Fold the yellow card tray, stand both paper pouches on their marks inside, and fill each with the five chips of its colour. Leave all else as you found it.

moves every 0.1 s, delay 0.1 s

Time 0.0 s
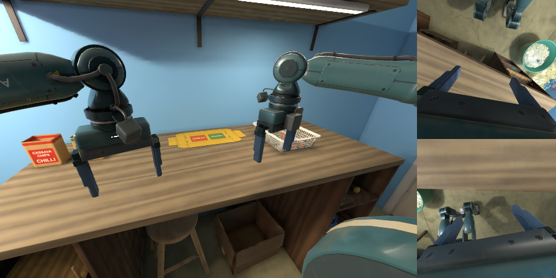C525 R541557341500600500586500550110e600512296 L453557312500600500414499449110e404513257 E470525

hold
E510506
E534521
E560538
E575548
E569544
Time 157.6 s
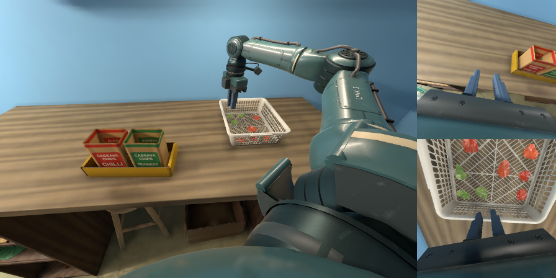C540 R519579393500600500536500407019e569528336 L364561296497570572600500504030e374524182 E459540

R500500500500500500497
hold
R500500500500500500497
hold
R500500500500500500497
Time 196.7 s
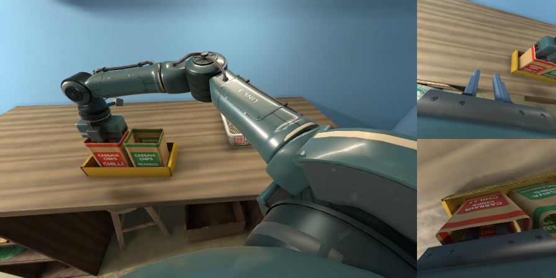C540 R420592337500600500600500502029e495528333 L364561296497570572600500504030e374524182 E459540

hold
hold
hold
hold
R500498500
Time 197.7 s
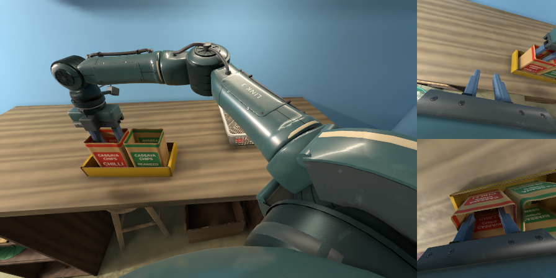C540 R420584337500600500600500502054e496524333 L364561296497570572600500504030e374524182 E459540

R519462509500503500500e517478503
R529471515500505499500e527485508
R538482520500507499500e536491513
R547492525500508500500e545496516
R553500528500509500500e551501516
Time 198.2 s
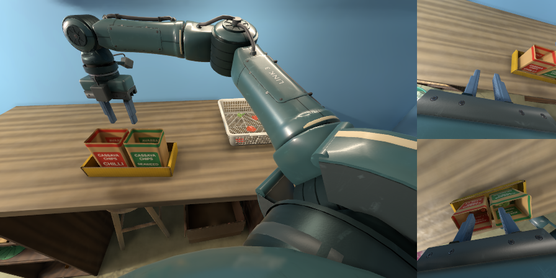C540 R435565345500600501600500493054e507515336 L364561296497569572600500504030e374524182 E459540

R555505529500509500500e552504513
R554507529499509500500e550506509
R554507529499510499500e548508505
R555507529500510499500e547509502
R555507529500509500500e546510499
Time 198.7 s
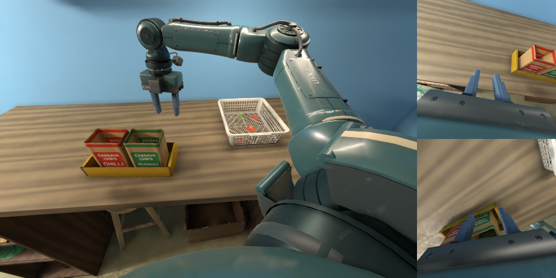C540 R465568361500600500597500475054e535517342 L364561296497570572600500504030e374524182 E459540

R554507529500509500500e544511496
R554507529500509499500e538511495
R554508529500509499500e536511493
R554508529500510500500e533511492
R554507529500510500500e530511491
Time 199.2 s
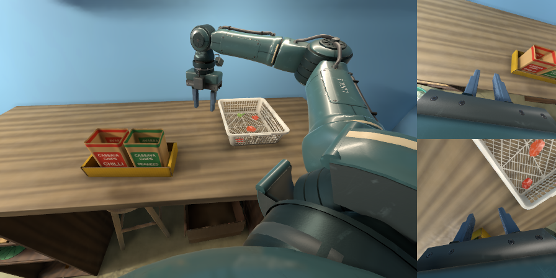C540 R495572377500600500591500458054e558523340 L364561296497569572600500504030e374524182 E459540

R554507529500509500500e526511491
R554507530500509500500e521510492
R554508530500510500500e517509493
R555508530500510499500e513508494
R555510529500509499500e508505497
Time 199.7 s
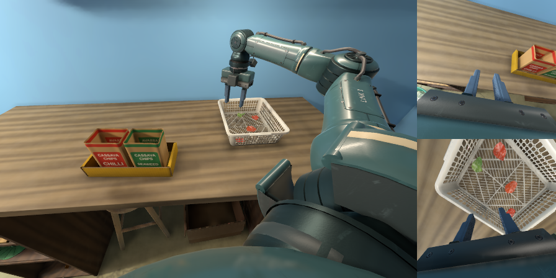C540 R521575392500600500583500444054e571529335 L364561296497570572600500504030e374524182 E459540

R553512529501509500500e505504498
R550514528501509500500e501503499
R545516525501509500500
R528511516
R511505507500502499500
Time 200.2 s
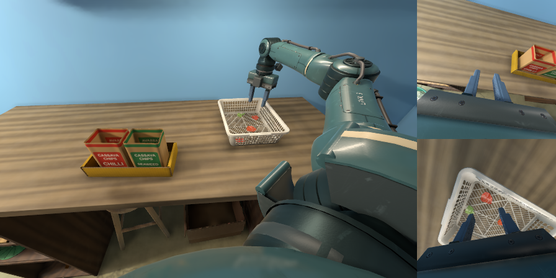C540 R552583407500600500571500430054e573531335 L364561296497569572600500504030e374524182 E459540

R501500502
hold
hold
R501515502500500500497
R503529503
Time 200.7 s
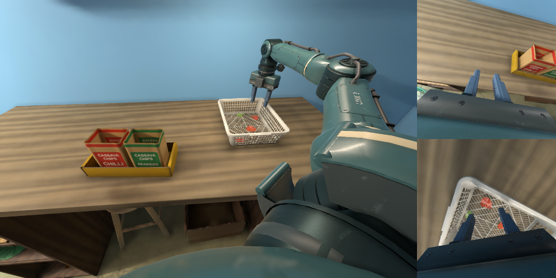C540 R553584408501600500571500429054e572532335 L364561296497570572600500504030e374524182 E459540

R502531503500500499497
R501526501
R499522500500500500497
R500518500
R500514500
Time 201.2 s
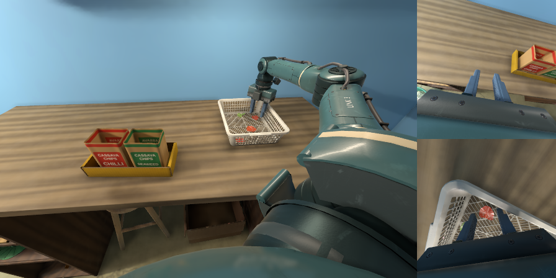C540 R554599409501600499571499429045e571536336 L364561296497570572600500504030e374524182 E459540

R499510500
hold
R500501500
hold
hold
R500500500500500500497
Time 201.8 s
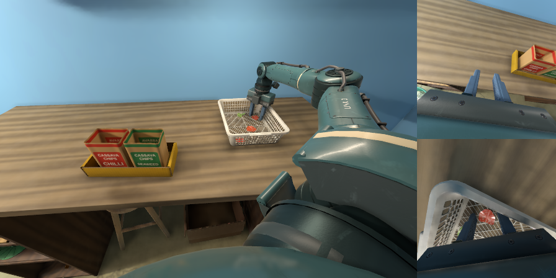C540 R554602409501600500571499429045e571537337 L364561296497570572600500504030e374524182 E459540

hold
R500501500500500500497
hold
R500501500500500500497
hold
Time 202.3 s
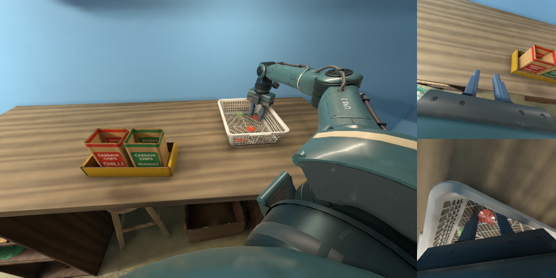C540 R554602409501600500571499429037e571537337 L364561296497570572600500504030e374524182 E459540

R500501500500500500497
hold
hold
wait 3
R500479500500499501500
R498458499500497501500
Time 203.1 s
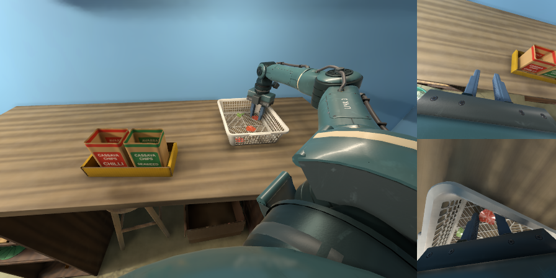C540 R554602409502600499571498430034e571537337 L364561296497570572600500504030e374524182 E459540

R491450494501494501500
R482455489501493500500e505485497
R472463485500492500500
R463470480500492500500
R455479475500491500500
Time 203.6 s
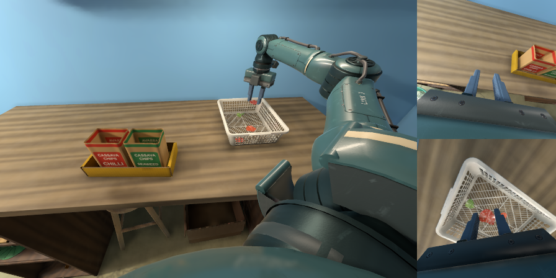C540 R544578404500600501579500438034e573531334 L364561296497570572600500504030e374524182 E459540

R449486472499491500500
R446491471499492500500
R444493471499492500500e486491506
R445494470500491500500e483490507
R445494470500491500500e480489507
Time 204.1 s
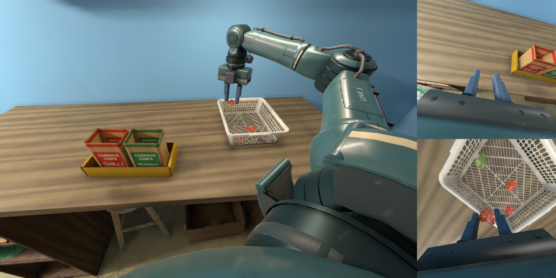C540 R516572389501600500588500452034e570528336 L364561296497570572600500504030e374524182 E459540

R445495471500492500500
R445495471499492500500
R445495470499491500500
R445494471500491500500e463488507
R445495471500491500500e461487505
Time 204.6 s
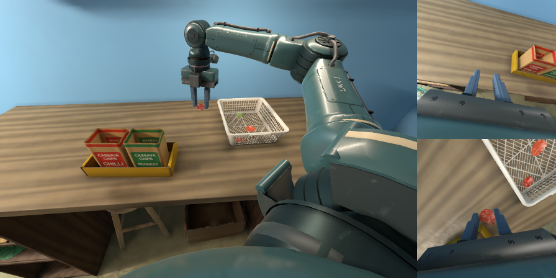C540 R485569372501600500594499467034e555522340 L364561296497570572600500504030e374524182 E459540

R445494471500492501500e459489503
R445495471500492501500e456491501
R445495471500491500500e453492498
R445496471500491500500e451493495
R445499471500492501500e450495492
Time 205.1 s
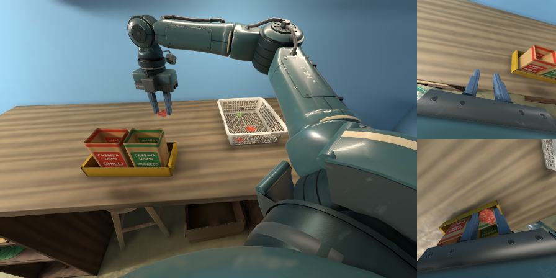C540 R455566356501600501598499483034e532516341 L364561296497570572600500504030e374524182 E459540

R445500471500492501500e449499489
R445501471500491500500e447500484
R446503472500491500500e448502480
R451503475500492501500e453504479
R469502484e470503485
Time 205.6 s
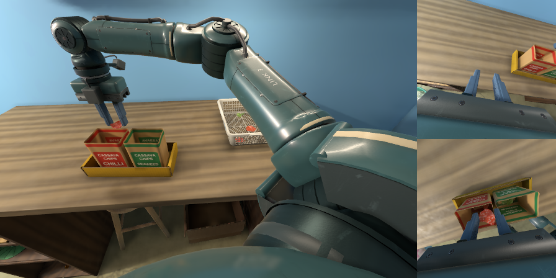C540 R428566342501600500600499497034e503515334 L364561296497570572600500505030e374524182 E459540

R487501494
R498500499
R500500500500499500500
hold
hold
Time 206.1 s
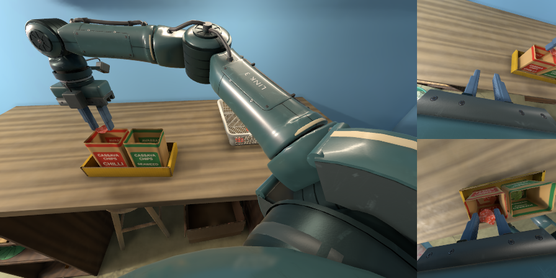C540 R420567337500600500600500501034e495516329 L364561296497570572600500504030e374524182 E459540

R501500501
hold
hold
hold
R500519500500501500500
R501539501
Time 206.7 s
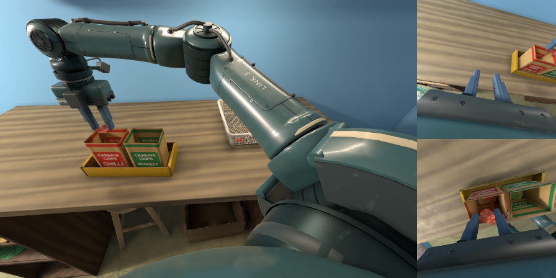C540 R420567337500600500600500502034e495516330 L364561296497570572600500504030e374524182 E459540

R501546501
R500541500
R499535500e499512502
R500528500e499511502
R500515500e499506501
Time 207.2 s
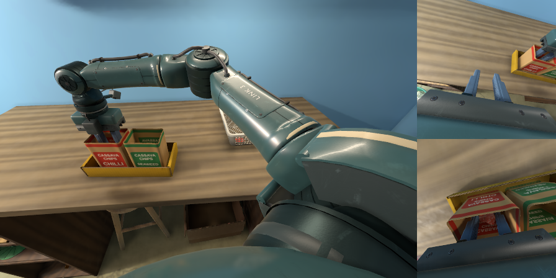C540 R420588337500600500600500501034e495526333 L364561296497570572600500504030e374524182 E459540

Re499501500
hold
hold
R500499500500501500520
R500497500
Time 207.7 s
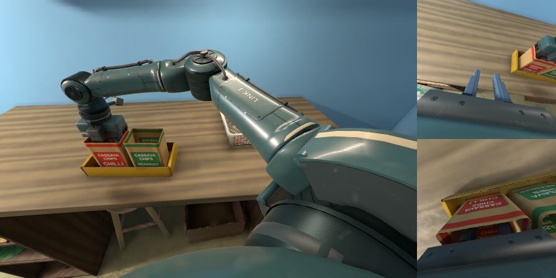C540 R420592337500600500600500501034e495527333 L364561296497570572600500504030e374524182 E459540

R500487500
R500476500
R502464501500499500500
R506457502500498500500
R515457505500496500500
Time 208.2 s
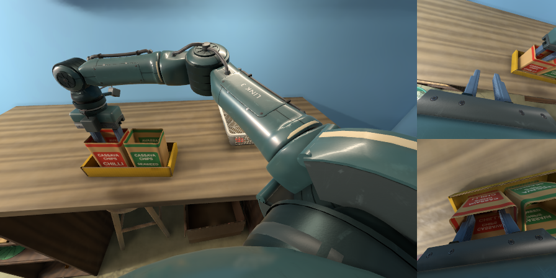C540 R420582338500600500600500501054e496523332 L364561296497570572600500504030e374524182 E459540

R525463508500493500500
R537475513500489500500e536485512
R547487517500486500500
R555497521500483500500
R559503523500482500500
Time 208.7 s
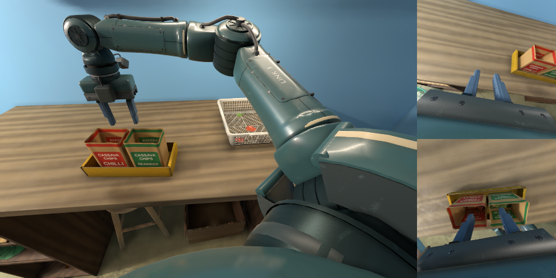C540 R436565344500600501599500517054e512515337 L364561296497569572600500504030e374524182 E459540

R561507523500482499500e559507510
R560509523500482499500
R560509523500482500500
R561510523500482500500
R561510523500481499500
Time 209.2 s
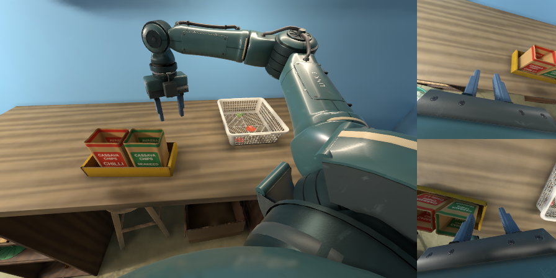C540 R469569356499600501587500549054e544521342 L364561296497569572600500504030e374524182 E459540

R560509523500481499500e548513489
R560509523500482500500e545511486
R561509523500482500500
R561510523500481499500
R560510523501481499500
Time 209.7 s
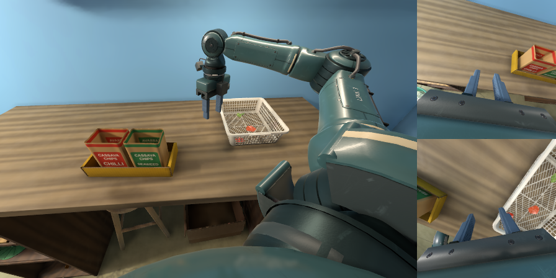C540 R502574369499600500565500576054e570529336 L364561296497569572600500504030e374524182 E459540

R560511523501481500500
R559513523500482500500
R556516522500482500500
R551517520501483500500
R533512513501489499500
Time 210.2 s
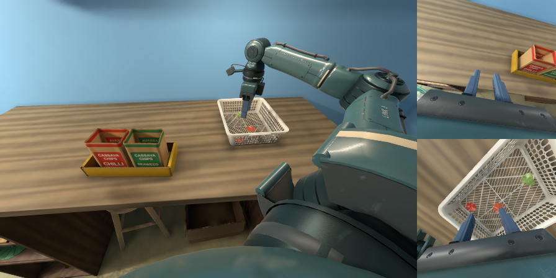C540 R535580381499600500536501593054e586537326 L364561296497570572600500504030e374524182 E459540

R513505505
hold
hold
R500500500500499500500
hold
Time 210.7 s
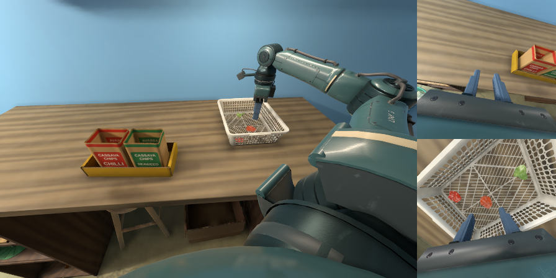C540 R544584385500600500527500596054e588539324 L364561296497570572600500504030e374524182 E459540

hold
R496514502500491500497
R493528503500483500500
R495532502500487500500
R498527501500495501497
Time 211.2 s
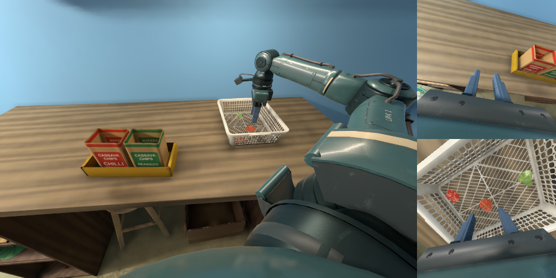C540 R542590385500600500513500599051e587539325 L364561296497570572600500504030e374524182 E459540

R500522500
R500518500
R500514500
R500510500
R500505500
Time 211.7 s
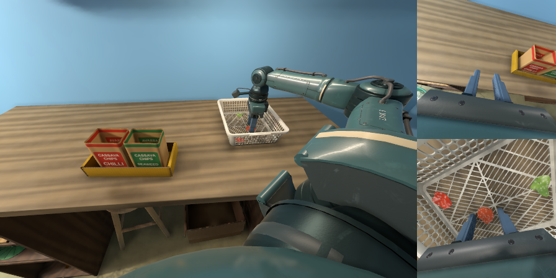C540 R542601385499600499509501600048e587540325 L364561296497570572600500504030e374524182 E459540

hold
hold
R500501500500500500497
hold
R500501500500500500497
hold
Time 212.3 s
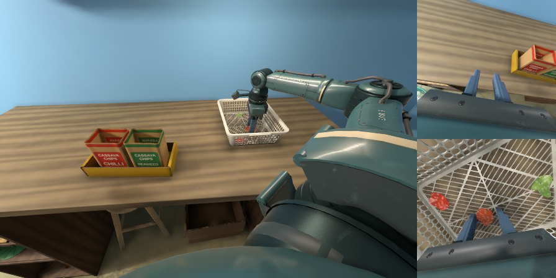C540 R542602386499600500509500600045e587540325 L364561296497570572600500504030e374524182 E459540

R500501499499500500497
hold
R500501500500500500497
hold
R500501500500500500497
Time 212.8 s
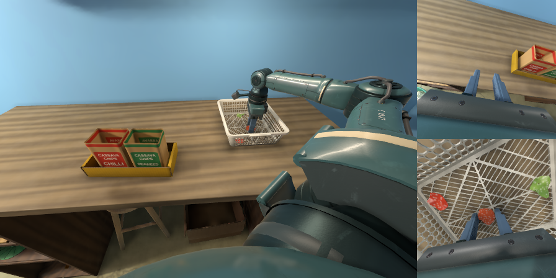C540 R542602386500600500509500600036e587540325 L364561296497570572600500504030e374524182 E459540

hold
hold
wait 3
R499478499500504500500
R497456499500508500500
R489449495500512500500
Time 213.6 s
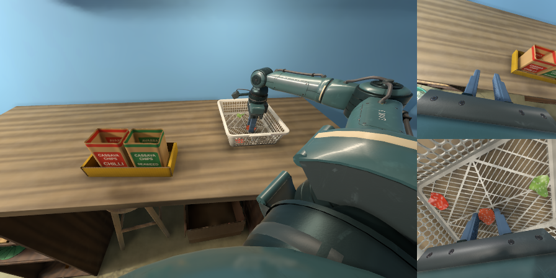C540 R542599385500600500511500599035e587540325 L364561296497570572600500504030e374524182 E459540

R479454491499515500500
R467463487499517500500e487488510 Le500501500
R456471483500518500500
R448478480500519499500
R443486477499519499500
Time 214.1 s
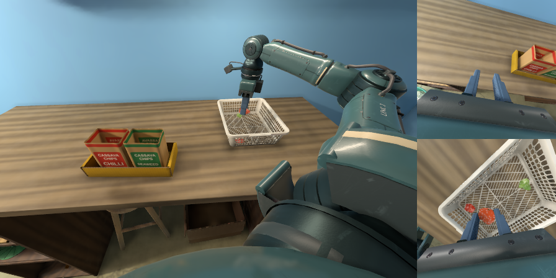C540 R528576380499600501539499592034e582535329 L364561296497570572600500504030e374524182 E459540

R441491476499519500500
R440493476499519501500e467485516
R440493476499519500500e462482515
R439492477500519500500e457482514
R439493477500519500500e453484512
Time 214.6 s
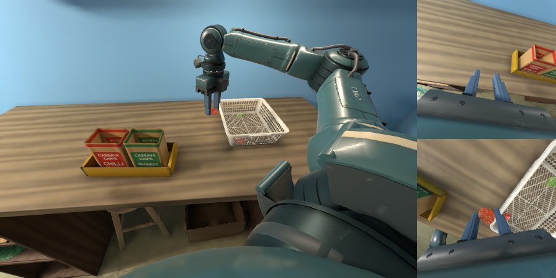C540 R495570367500600500568500573034e564526338 L364561296497570572600500504030e374524182 E459540

R440493476500519501500e451486509
R440493476500519501500e449487505
R440493477500519500500e446487501
R439495477499519500500e443488497
R439497477500519501500
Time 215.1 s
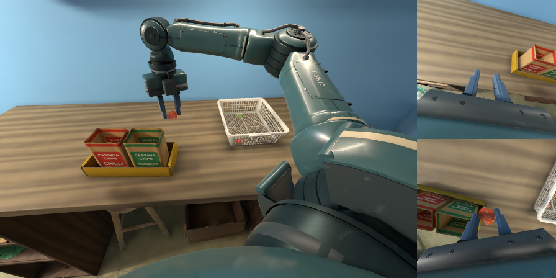C540 R462567354501600501589499545034e536518342 L364561296497570572600500504030e374524182 E459540

R440499476500519501500
R440501476500519500500
R441502478500519500500
R445503480500517501500e447500475
R465502487500511501500
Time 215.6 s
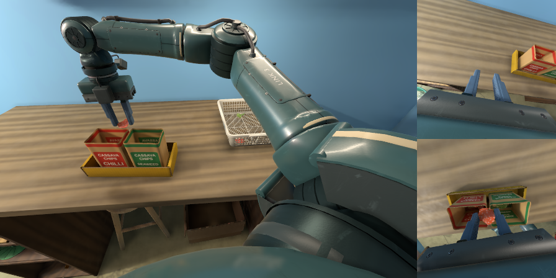C540 R429567341501600500599499511034e504516335 L364561296497570572600500505030e374524182 E459540

R486500495
hold
R500500501501500501500
hold
hold
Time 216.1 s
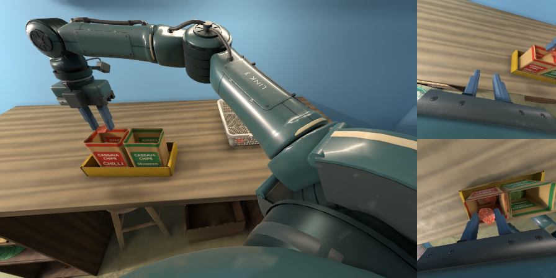C540 R420567337500600500600500501034e495516330 L364561296497570572600500504030e374524182 E459540

hold
hold
R500520501
R501539501500501500500
R501546501
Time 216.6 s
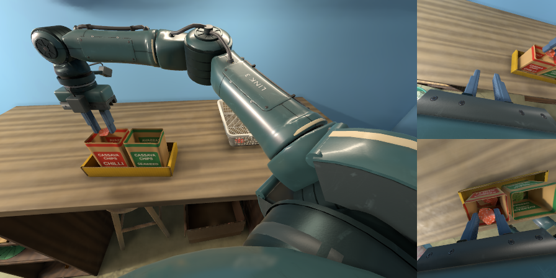C540 R420570338500600501600500501034e495517330 L364561296497569572600500504030e374524183 E459540

R500541500
R500535500e498514503
R500528501e498511502
R500516500e499506501
hold
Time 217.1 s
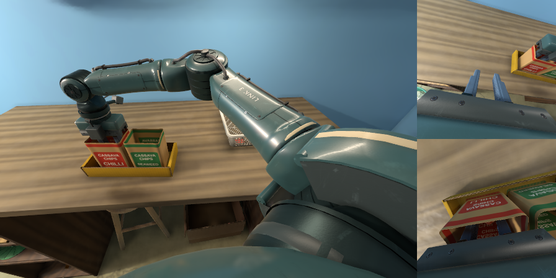C540 R420592338500600501600500500034e495527333 L364561296497570572600500504030e374524182 E459540

hold
hold
R500499500500500500520
R500497500
R500488500
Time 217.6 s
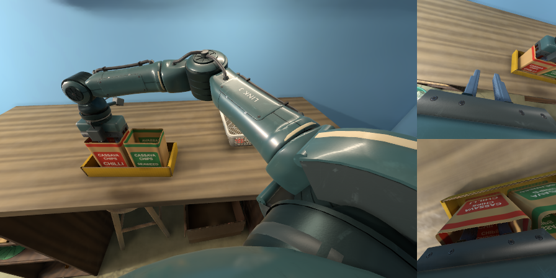C540 R420592338500600501600500500040e495527333 L364561296497570572600500504030e374524182 E459540

R500478500
R501467501
R504459501
R512458503499501500500
R522462506499503500500e520477504
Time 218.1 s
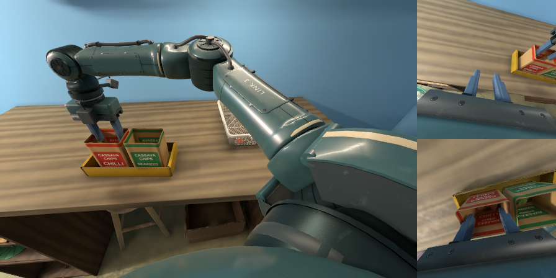C540 R421576338500600501600500500054e497521332 L364561296497570572600500504030e374524182 E459540

R533472509500504499500e532481509
R543483511500505499500e542489514
R552495514500506500500e552497517
R558503517500507500500e558502515
R561508517500507499500e559506511
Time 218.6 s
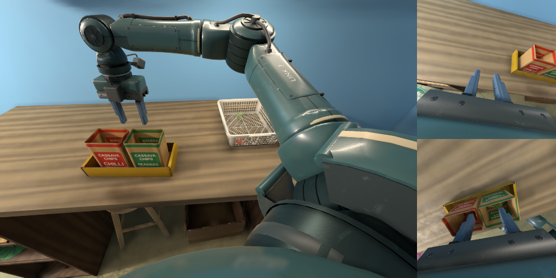C540 R444566344500600501600500491054e516514338 L364561296497570572600499504030e374524182 E459540

R560510517499507499500e558509507
R560511516499507500500e558511503
R560511517500507500500e557513498
R560511517500507499500e554515494
R560512517500507499500e553517490
